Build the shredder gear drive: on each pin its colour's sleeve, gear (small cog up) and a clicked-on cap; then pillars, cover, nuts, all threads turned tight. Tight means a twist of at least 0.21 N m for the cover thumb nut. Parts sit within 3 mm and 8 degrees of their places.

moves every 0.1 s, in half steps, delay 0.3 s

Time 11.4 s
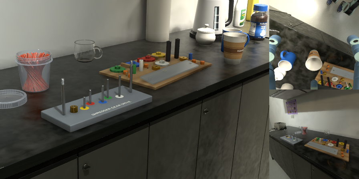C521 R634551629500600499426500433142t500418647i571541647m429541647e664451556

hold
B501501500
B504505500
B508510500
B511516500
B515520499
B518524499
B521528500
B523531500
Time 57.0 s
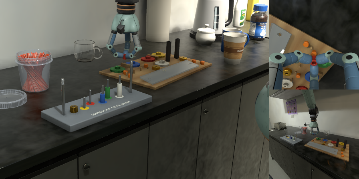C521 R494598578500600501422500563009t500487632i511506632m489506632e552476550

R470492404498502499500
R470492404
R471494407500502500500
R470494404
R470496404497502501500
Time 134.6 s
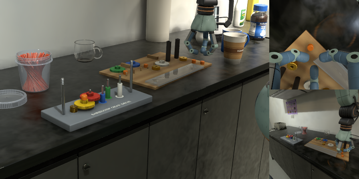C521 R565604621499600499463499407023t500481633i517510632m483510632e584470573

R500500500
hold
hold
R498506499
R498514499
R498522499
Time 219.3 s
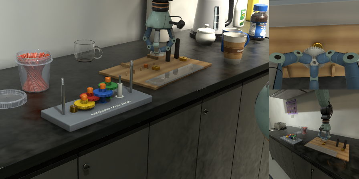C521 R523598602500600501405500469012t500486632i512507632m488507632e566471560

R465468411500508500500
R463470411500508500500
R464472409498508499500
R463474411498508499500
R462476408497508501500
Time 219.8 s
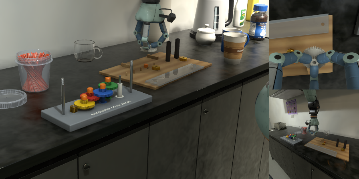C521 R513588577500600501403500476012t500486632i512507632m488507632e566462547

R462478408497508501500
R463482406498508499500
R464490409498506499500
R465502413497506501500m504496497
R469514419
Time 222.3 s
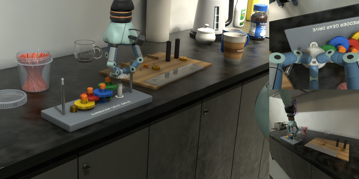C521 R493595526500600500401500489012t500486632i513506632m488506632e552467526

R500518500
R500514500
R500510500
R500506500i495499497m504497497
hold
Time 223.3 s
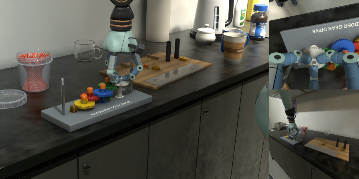C521 R493600526500600500401500489012t500486632i512507632m488506632e548470526

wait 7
Ri497498498
Rt500501500i498499499m502499499
Rt500499500i500501500m499500500
Rt500497500i502501500m498501500
R500502500t500496500i503502500m497502500
hold
hold
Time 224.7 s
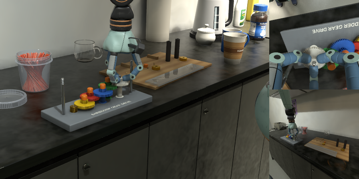C521 R493600526500600500401500489014t500485632i513507632m487506632e548470526

Ri502501500m498501500
Rt500499500
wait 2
R500494500t500499501i501501501m499500501
R500482500
R500464500i500500501m499501501
R501448503
R505434516
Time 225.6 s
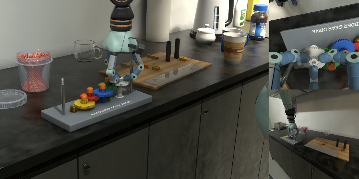C521 R493600526500600500401500489021t500481632i517509632m484508632e549470526

R510428535500498500500
R515440559500496500500
R521464580500496500500i500501500
R523488593500496500500
R525506598500494500500
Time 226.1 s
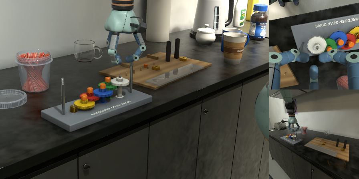C521 R494585530500600500401500488022t500481632i517509632m483509632e558462527

R526518596501494498500
R524526596501496498500
R525530594502496501500
R523532593502494501500
R525536592502494501500
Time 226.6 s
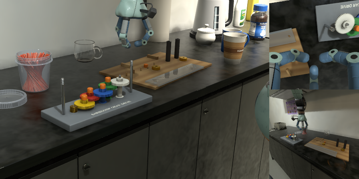C521 R500582555500600499401500483023t500480632i517510633m483509632e563461537

R525538592502494501500
R523538591
R523538591503496499500
R521538586503496499500
R519538578
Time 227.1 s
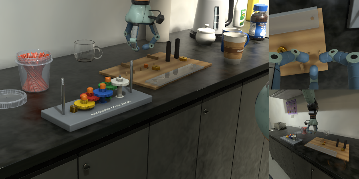C521 R507591581500600499402499478023t500480632i517510633m483509632e561467549

R517536564500498500500
R514530549
R509524532
R505520518502500501500
R501514509
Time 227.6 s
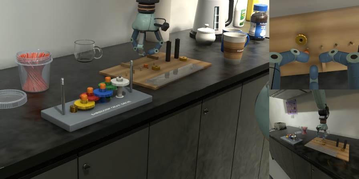C521 R512602603500600499403500476023t500480632i517510633m483509632e560478562

hold
hold
R500500500
R500506500
R501514498
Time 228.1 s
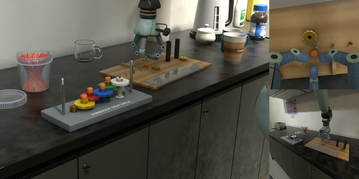C521 R514606608500600499403500475023t500480632i517510633m483509632e559482566

R501522498
R500524500
R500520500
R500516500
R500510500
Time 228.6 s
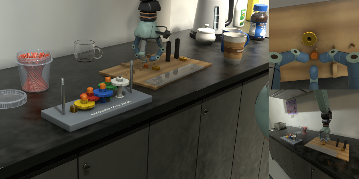C521 R514609607500600500403500475023t500480632i517510633m483509632e558483567

R500506500
R500504500
hold
hold
Rt500505500i496497500m504498500
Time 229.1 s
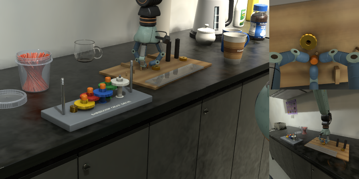C521 R514613607500600500403500475023t500481632i517510633m483509632e557485568

hold
Ri496497500m505498500
Rt500504500i496497500m505498500
Ri496498500m505498500
Rt500500499i498499498m502499498
Rt500501498i495498496m504497496
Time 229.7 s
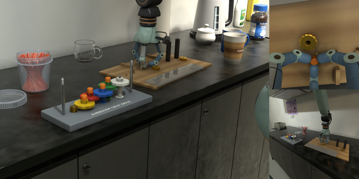C521 R514613607500600500403500475014t500485632i513507633m487507633e557485568

Rt500502498
Rt500502499i497499498m503498498
hold
hold
R500492500
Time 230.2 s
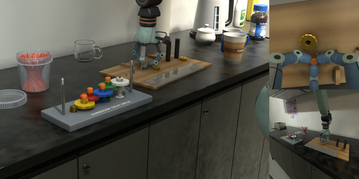C521 R514613607500600500403500475011t500485632i512506632m488506632e557485568

R501484498
R499470491
R494460479
R490456459500502500500
R483452440
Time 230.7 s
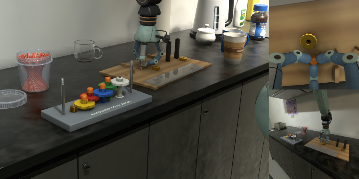C521 R514612607500600500403500475012t500485632i512506632m488506632e558484567

R481454427500504500500
R479456416
R476460411498504499500
R476462411498506499500
R476464411498506499500i497498498
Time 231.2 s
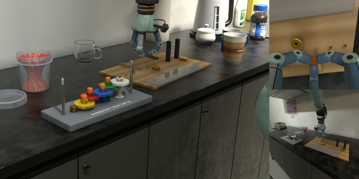C521 R510599595500600500403500477012t500485632i512506632m488506632e560474558

R476466411498506499500t500503498m504498497
R477468407i496497498
R477470407498504499500t500502498i497498498
R477472409498506499500t500502499m503498498
R477478409500506500500
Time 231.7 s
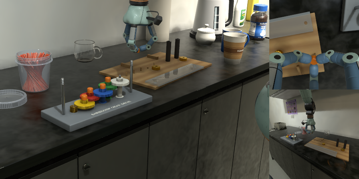C521 R504589570500600500402500482012t500486632i512506632m488506632e561465544

R475484406499504502500i497499498
R473492405497504501500t500502499m502499499
R477506415498504499500
R481520429m503498498
R486532451
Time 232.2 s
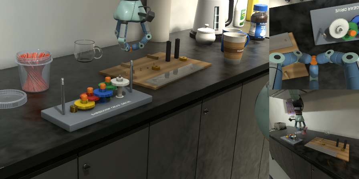C521 R498582544500600501401500486011t500485632i512506632m488506632e561460532

R493538470497502501500i498499499
R496532486m503499499
R500524494
hold
hold
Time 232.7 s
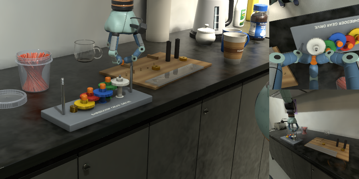C521 R493588527500600500401500489011t500485632i512506632m488506632e555464526

R499500502
hold
hold
hold
R498506499t500505497i494496496m507496495
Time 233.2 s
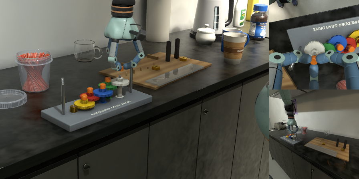C521 R493591526500600499401500489012t500486632i512506632m488506633e554465526

R496510499t500509494i488493491m513492490
R498512499t500512491i484491487m516491486
R500512500
R500512500
R500512500
R500512500t500511492
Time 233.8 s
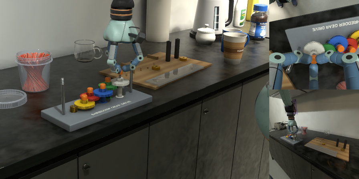C521 R493593526500600499401500489010t500486631i511506632m488505632e552466526

R500512500
R500512500
R500518500t500513491i483490485m518490484
R500524500t500514490i481489483m520489482
R500530500t500516489i478488479m522488479
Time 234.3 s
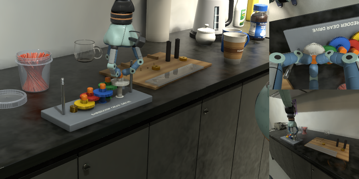C521 R493596526500600500401500489010t500487631i511506632m488506632e551467526

R500534500t500515490i478488480
R500538500m522488481
R497538501t500514492
hold
R497534501
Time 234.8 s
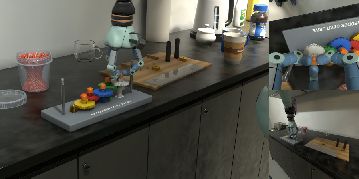C521 R493597526499600500401499489011t500487628i511507630m487506630e550468526

Rt500514496i479486482
R497534501
hold
R497532501
R497524501
R497514501
R499504502
R497496501
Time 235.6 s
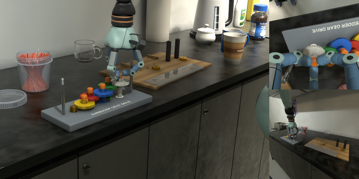C521 R493597526499600500401499489011t500487626i510508630m487506630e550468526

R497496501t500514493i479486480m523487479
Rt500514490i479487478
hold
hold
R499498502
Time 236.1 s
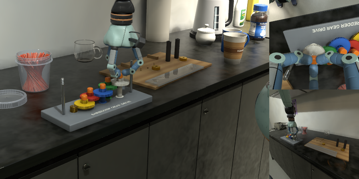C521 R493596526500600500401500489009t500488630i510507632m488506632e551468526

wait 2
R499494502
R499488502
R499484502t500515488i479487479
R499482502
R499486502
R499494502
R501500503t500515487i479488478
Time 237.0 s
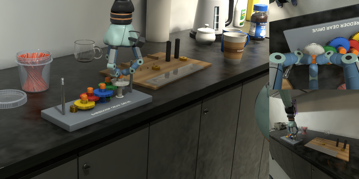C521 R493595526500600499401500489009t500487632i510506632m488505633e551467526

R499504502
Rt500514489i481489481m521489480
R499504502t500512491i484490485m518491484
Rt500509493i487492488m515493487
Rt500507495i490494491m512494490
Rt500504497i494496495m508496494
Rt500502499i497499498m503499498
Rt500499500i501501500m499501500
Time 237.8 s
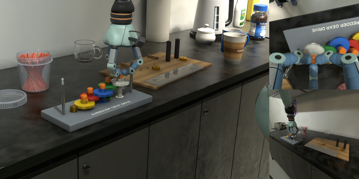C521 R492596526500600500401500489009t500487631i510506632m488505632e551467526

Rt500497500i503502500m497502500
Rt500495501i505503501m495503501
Rt500492502i508505502m495504501
Rt500495501i508505502
Rt500498501i508505503m499502500
Ri508506504
R499496497t500501500i509506504
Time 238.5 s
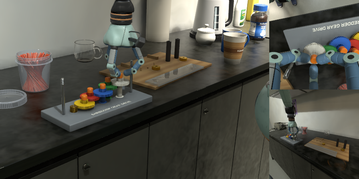C521 R493596527500600499401500489019t500481632i512507630m484509633e551468526

R501492498i510506505
R499486497i510506505
R499482496i505503502
R501488498i497499499
Ri495497498
hold
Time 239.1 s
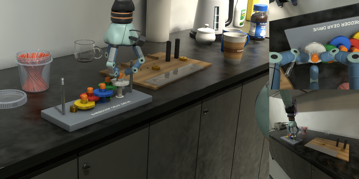C521 R493595527500600499401500489026t500481632i521512634m483510633e552467526

hold
Rt500504501i495497500m505497500
Ri495497500
Rt500504500i495497500
Rt500504500i495497500m505497500
